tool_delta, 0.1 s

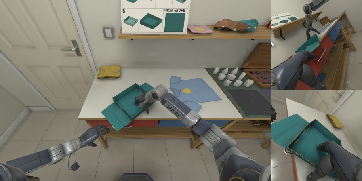R 41 609 427, 5 100 -6, -68 7 73, 96, tips 15 -9 124, 21 104 125, 4 104 125, -13 104 122, -28 101 104. L -214 686 249, 33 89 30, -66 45 -61, 96, tips 15 12 123, 21 -105 124, 4 -106 125, -13 -106 121, -28 -103 103. Base. Head 0 46. Camera 1445, 0 72 70, 100 0 0

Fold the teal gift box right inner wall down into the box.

R500501499501500500500t499497500i500502500m500503500r500503500l500504498 L499500508502500500500t500500500i500499500m500500500r500500501l500499500 E500499
